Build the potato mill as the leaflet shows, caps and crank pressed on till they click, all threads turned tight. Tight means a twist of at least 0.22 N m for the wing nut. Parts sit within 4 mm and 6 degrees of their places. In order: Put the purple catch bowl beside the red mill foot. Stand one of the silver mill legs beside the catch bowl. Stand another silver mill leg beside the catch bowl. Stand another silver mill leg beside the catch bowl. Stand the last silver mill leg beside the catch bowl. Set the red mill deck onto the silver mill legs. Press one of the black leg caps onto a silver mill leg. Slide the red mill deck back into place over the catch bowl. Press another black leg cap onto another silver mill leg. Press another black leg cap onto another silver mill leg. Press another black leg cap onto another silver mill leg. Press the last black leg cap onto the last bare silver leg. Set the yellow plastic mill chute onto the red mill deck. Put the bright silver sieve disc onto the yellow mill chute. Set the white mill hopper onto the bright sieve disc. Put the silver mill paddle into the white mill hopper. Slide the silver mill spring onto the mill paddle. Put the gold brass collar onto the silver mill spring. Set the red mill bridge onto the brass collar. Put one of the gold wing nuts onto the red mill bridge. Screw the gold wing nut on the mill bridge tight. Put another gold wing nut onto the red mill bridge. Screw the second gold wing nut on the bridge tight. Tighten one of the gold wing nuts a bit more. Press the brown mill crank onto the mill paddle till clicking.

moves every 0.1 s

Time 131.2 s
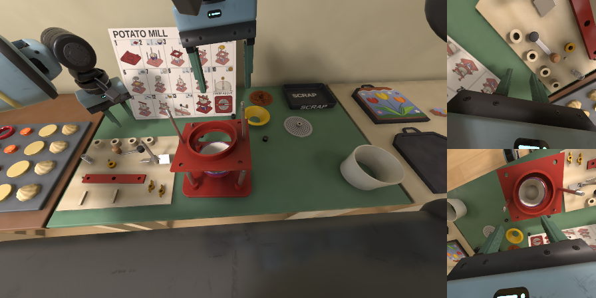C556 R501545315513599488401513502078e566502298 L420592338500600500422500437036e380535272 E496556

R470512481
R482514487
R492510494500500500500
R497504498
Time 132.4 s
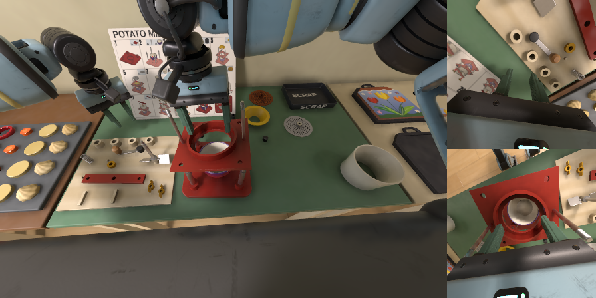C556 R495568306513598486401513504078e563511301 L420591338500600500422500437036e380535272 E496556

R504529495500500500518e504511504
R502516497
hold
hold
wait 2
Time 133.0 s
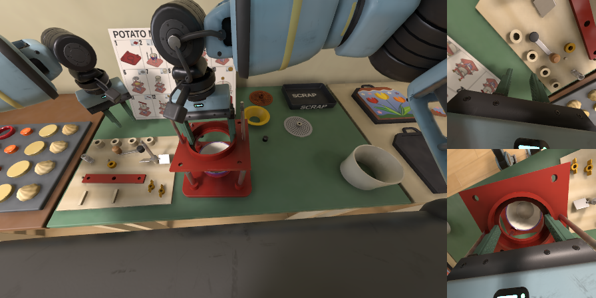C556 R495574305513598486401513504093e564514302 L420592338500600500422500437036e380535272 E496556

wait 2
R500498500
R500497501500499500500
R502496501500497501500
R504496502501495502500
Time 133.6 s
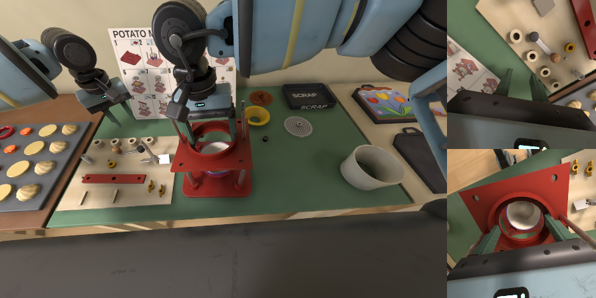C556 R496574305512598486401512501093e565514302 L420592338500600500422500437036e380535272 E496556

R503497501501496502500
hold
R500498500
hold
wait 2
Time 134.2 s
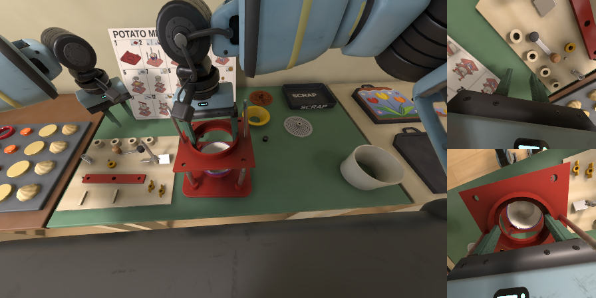C556 R497574306511599487401511499093e566514302 L420592338500600500422500437036e380535272 E496556

R500499499501500501500
R501500499502500503500
R501502499503500504500
R501503499504500504500
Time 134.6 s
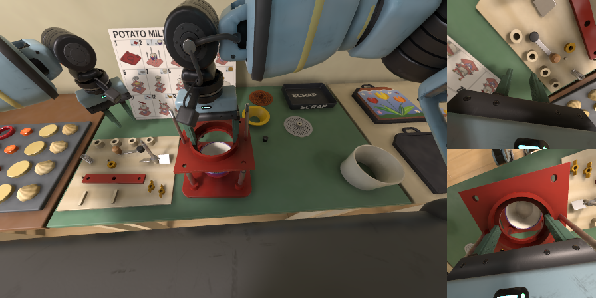C556 R497575305507599491400506499093e569515302 L420592338500600500422500437036e380535272 E496556

R501503499504500503500
R501502499504500503500
R501502499504500504500
R500503499504500504500
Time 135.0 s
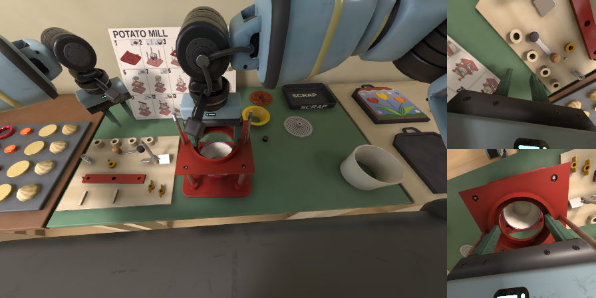C556 R497577305501600497400501500093e573515302 L420592338500600500422500437036e380535272 E496556

R500504499503500503500
R500503500
R500503500
R500503500
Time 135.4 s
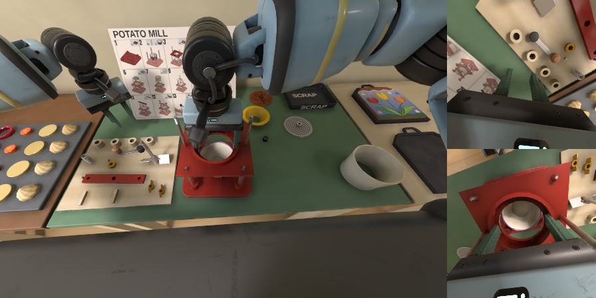C556 R497579305499600499400499500093e574516302 L420592338500600500422500437036e380535272 E496556

hold
R500501499
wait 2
R500501500500500500490
R500501500500500500490
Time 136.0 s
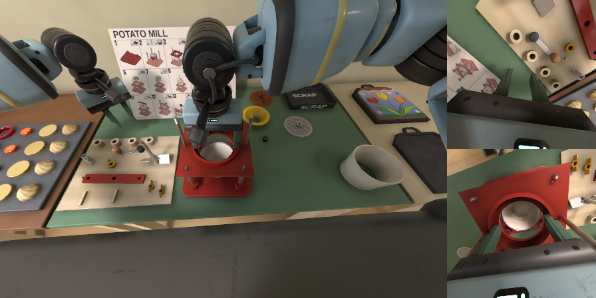C556 R497579305499600499400499500083e574516302 L420592338500600500422500437036e380535272 E496556

hold
hold
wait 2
R500487500500500500497
R500472500
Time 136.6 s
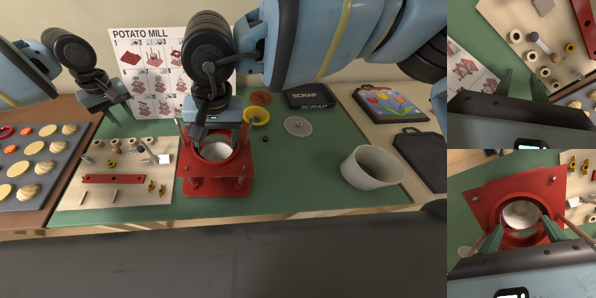C556 R497575305499600499400499500080e574515302 L420592338500600500422500437036e380535272 E496556

R501458501500500499500e500477492
R503451502e501474490
R507449505e504477490
R513456509500500500488e509482491
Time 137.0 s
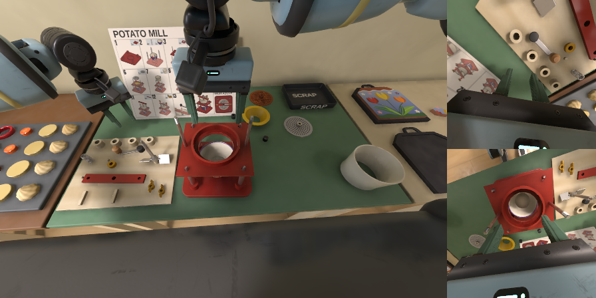C556 R500554307500600499400500499073e575505298 L420591338500600500422500437036e380535272 E496556

R525477517500499500500
R536502524500498499492
R539521526
R536531524500499500493
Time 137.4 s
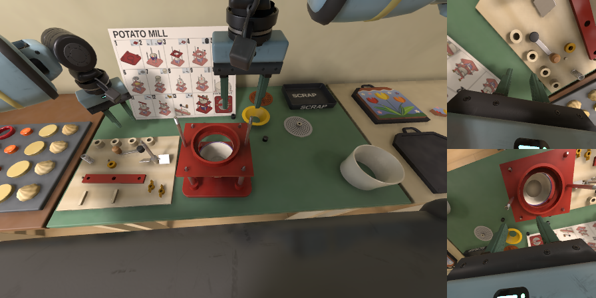C556 R514557316500600500400500497054e586507297 L420592338500600500422500437036e380535272 E496556

R534535522500498500500
R533535522500498500492
R533536522e523519497
R533536522501499499493e522516495
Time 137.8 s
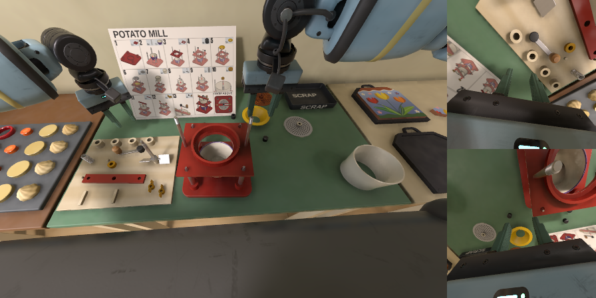C556 R529573326500600499400500495039e598517296 L420592338500600500422500437036e380535272 E496556

R531536520
R529539518500499500500
R522544514500499500500
R514546509
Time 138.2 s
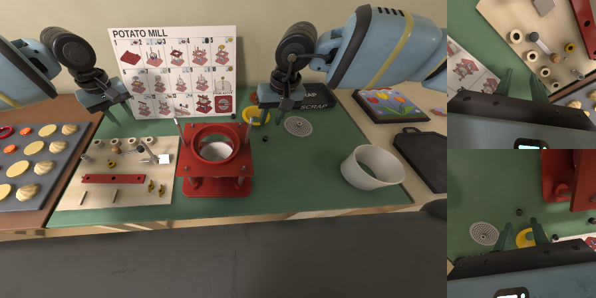C556 R540591333500600500400500494038e605526295 L420591338500600500422500437036e380535272 E496556

R506540504
R501529501500500500497
R500515500500500500497
R500505500
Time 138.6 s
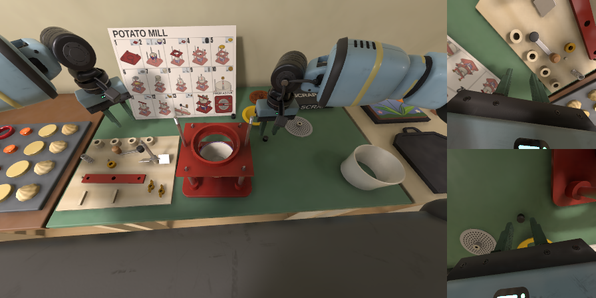C556 R541601334500600499400500494035e606533296 L420591338500600500422500437036e380535272 E496556

hold
hold
hold
R501508501e500501500
R501517501501500500500e500504500
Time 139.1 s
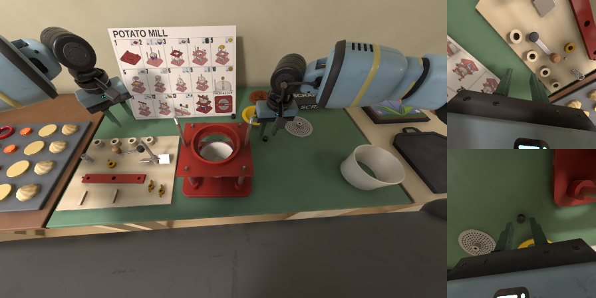C556 R541604334500600500400500494035e606534296 L420591338500600500422500437036e380535272 E496556

R501521501
R501518500
R501510500
R500503500
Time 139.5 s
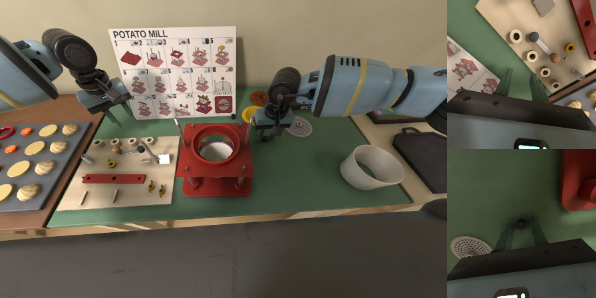C556 R541610334500600500400500494035e605537296 L420592338500600500422500437036e380536272 E496556

hold
R500500500500500500465
hold
hold
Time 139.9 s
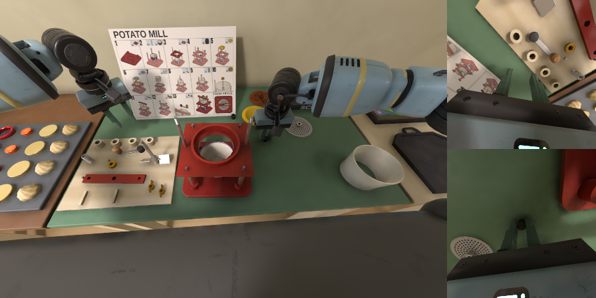C556 R541611334500600500400500494018e605537296 L420592338500600500422500437036e380536272 E496556

hold
hold
hold
R499485499
R498470498
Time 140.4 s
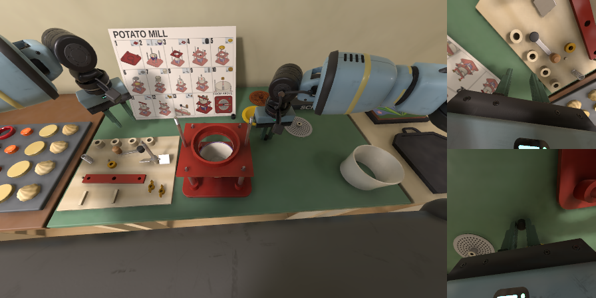C556 R541606334500600501400500494018e605536296 L420592338500600500422500437036e380536272 E496556

R496458493
R493452487
R489450482e501474497
R486453477e498473496
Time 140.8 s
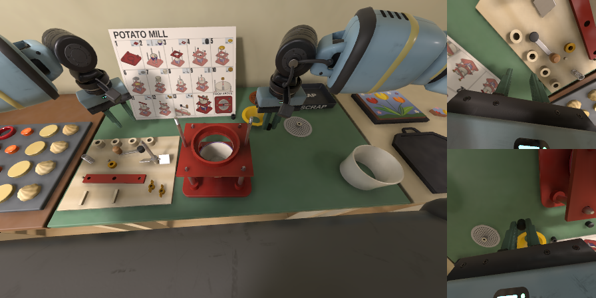C556 R537585328500600501400500494018e606527295 L420592338500600500422500437036e380536272 E496556

R484455474e496476497
R483456472e495477497
R483454472500500501500e493474496
R484457472e492476496
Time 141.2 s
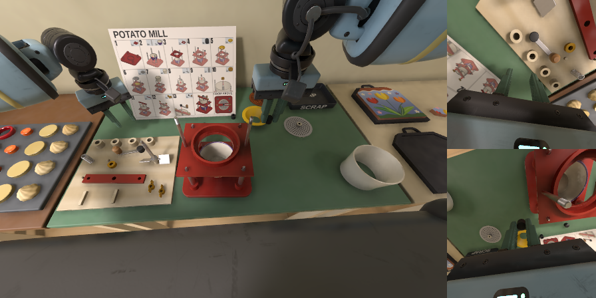C556 R530565315500600501400500494018e604515293 L420592338500600500422500437036e380535272 E496556

R483456472e489475496
R482460471e487475496
R479477465e485480498
R476496459e483486501
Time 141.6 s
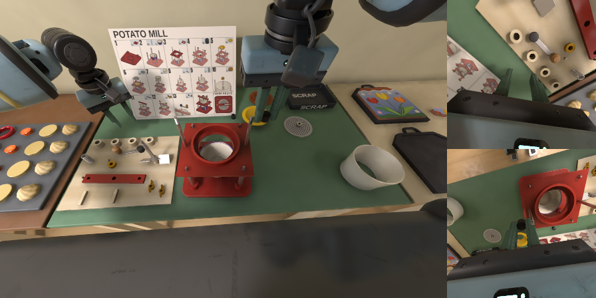C556 R522552301500600501400500494018e599505291 L420592338500600500422500437036e380535272 E496556

R477516461
R480531467
R487539479
R494538490e493514509
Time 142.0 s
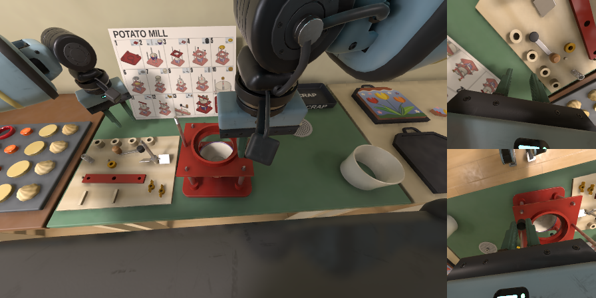C556 R515565289500600501400501494018e591506295 L420592338500600500422500437036e380535272 E496556

R499530497e498512506
R500521500e499509504
R500512500
hold
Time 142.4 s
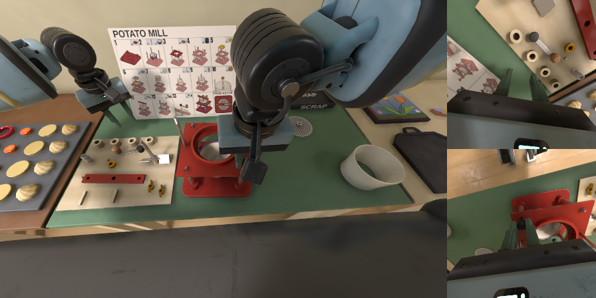C556 R515573288500600500400500494018e590510297 L420591338500600500422500437036e380535272 E496556

hold
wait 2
R500501501
R500503501
R500504500
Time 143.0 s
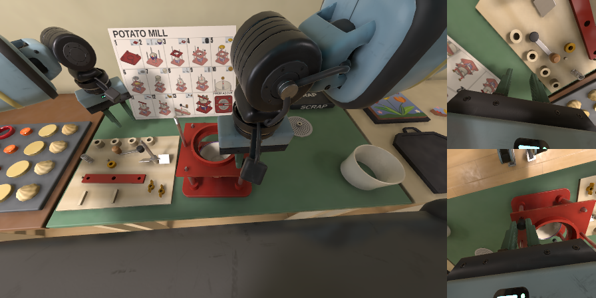C556 R515574288500600501400500494018e590510297 L420591338500600500422500437036e380535272 E496556

R500505500
R500505500
R500505500
R500505500
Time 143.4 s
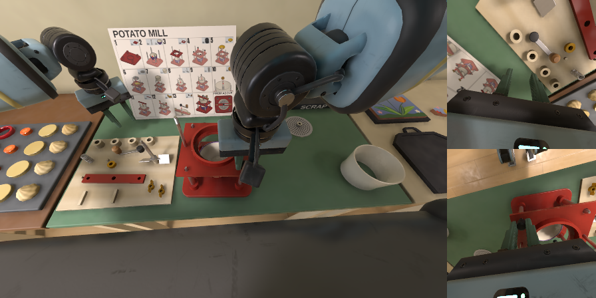C556 R515576288500600501400500494018e590511297 L420591338500600500422500437036e380535272 E496556

R500505499
R500504499
hold
hold
hold
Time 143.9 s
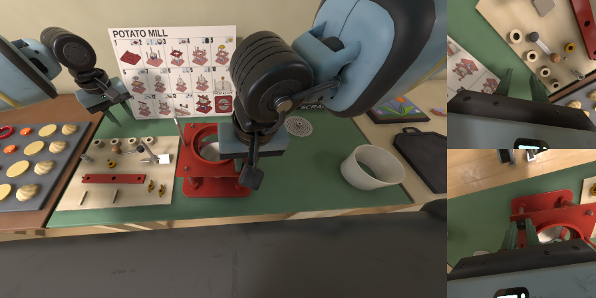C556 R515577288500600501400500494018e590512298 L420591338500600500422500437036e380535272 E496556

R500504500
R500508500
R500510500
R500512500
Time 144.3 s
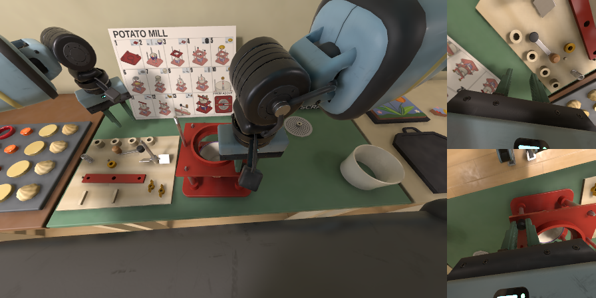C556 R514579288500600501400500494018e590513298 L420591338500600500422500437036e380535272 E496556

R500512500
R501511500
R501507500
R501502500
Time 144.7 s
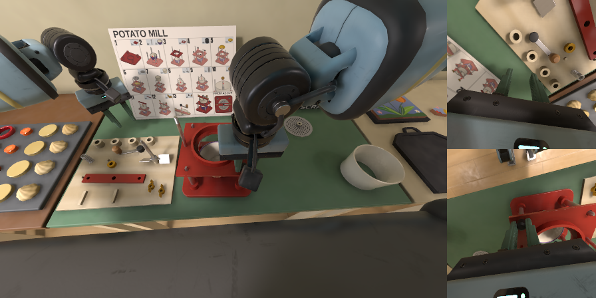C556 R515578288500600501400500494018e590513298 L420592338500600500422500437036e380535272 E496556

R501501500
R500501500
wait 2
R500500500
R500500500500500500513
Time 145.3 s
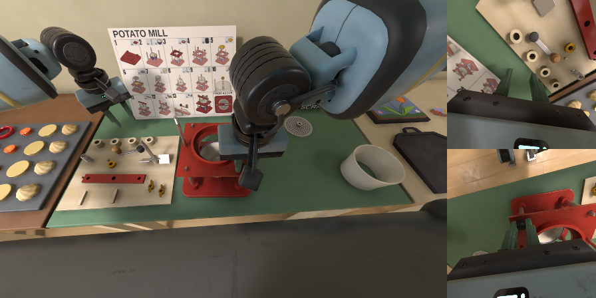C556 R515578288500600501400500494018e590513298 L420591338500600500422500437036e380535272 E496556

hold
hold
hold
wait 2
R500485501e503490496 L514501501499502499500
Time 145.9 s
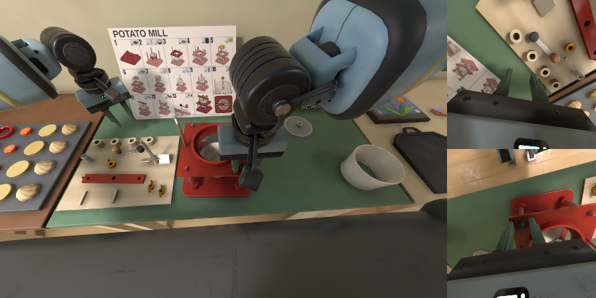C556 R515578288500600501400500494031e590513298 L420591338500600500422500437036e380535272 E496556

R502469502499500501500e506482491 L529502501498505499500
R507457507 L542502502497507499500
R512453514 L550502503497507498500
R518454521 L554503503497508498500e531501524
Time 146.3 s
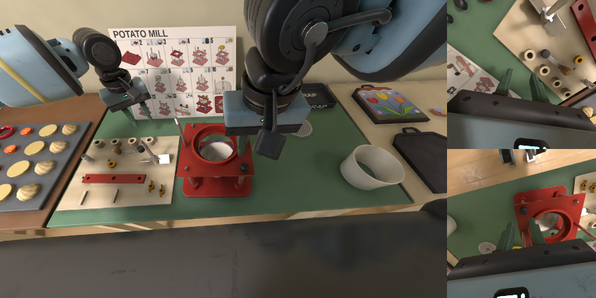C556 R517562292499600500400499494031e594506294 L437592339502600496417500444036e389536280 E496556

R523460527 L553503503496508498500e534500523
R529474533 L554502503496508497500e536503522
R533490538 L554503503497508497500e537505520
R535505540500500499500 L553505503497507498500e540504518
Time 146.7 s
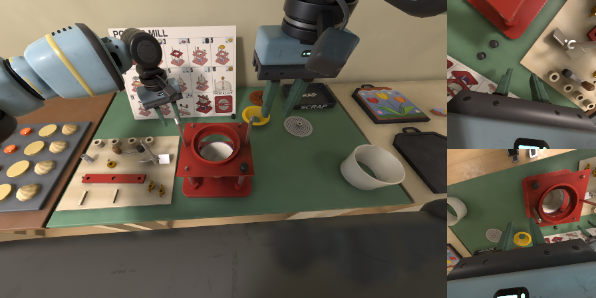C556 R529549305499600500400499493031e604506289 L460594340505599490411500455036e405537290 E496556

R535514541 L551505503497506498500e543503517
R535519540 L541506502499504499500
R534520538 L529508501
R526515531 L514504501
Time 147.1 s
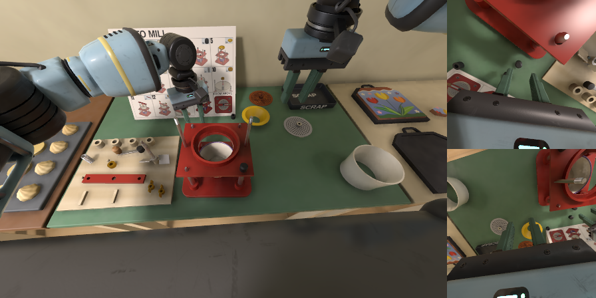C556 R544557323499600499400499493031e612514288 L478597341505599487408500461036e420539295 E496556

R519511523
R510506512
hold
R500500500 L500500500
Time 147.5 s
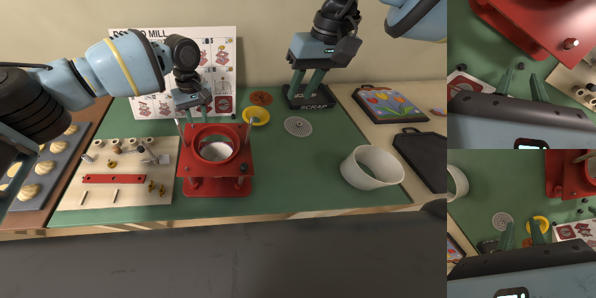C556 R550560329499600500400499493031e613517288 L480597341506599488408500460036e421539296 E496556

hold
hold
L500515499499500500500
L501528498499499500500
L501532497
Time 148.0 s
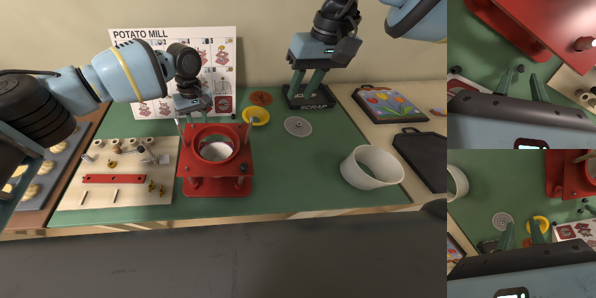C556 R550560329499600500400499493031e613517288 L480603341506599487408500460036e421543296 E496556

L502527497
L501516498
L500505499
hold
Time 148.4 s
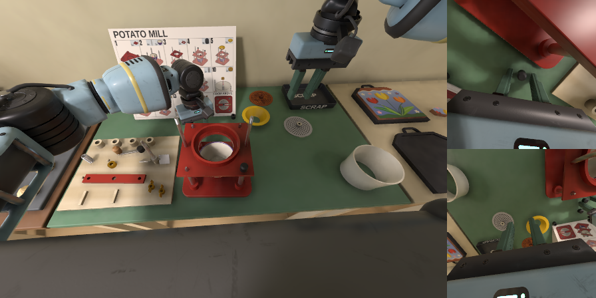C556 R550560329499600500400499493031e613517288 L480611340506599487408500460036e421547295 E496556

L500500500500500500464
hold
hold
hold
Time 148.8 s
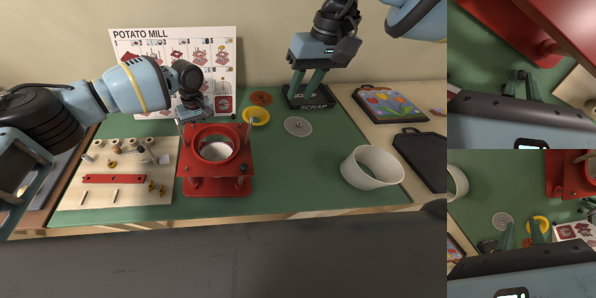C556 R550560329499600500400499493031e613517288 L480611340506599487409500460018e421547295 E496556

hold
hold
L499487501
L498472503e498483501
L498459506e500475501
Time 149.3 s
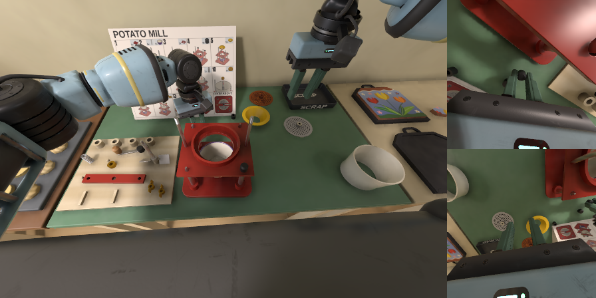C556 R550560329499600500400499493031e613516287 L480602341506599487408500460018e421543295 E496556

L497451507
L497447507
L497449505
L499452494
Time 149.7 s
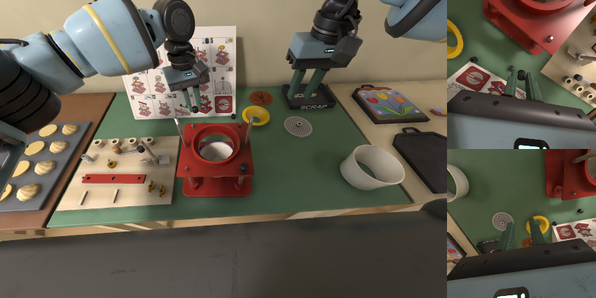C556 R550560329499600500400499493031e613517287 L479580343506599487409500459018e422533295 E496556

L500459480e488477494
L500474465e479482492
L501492455
L502506463
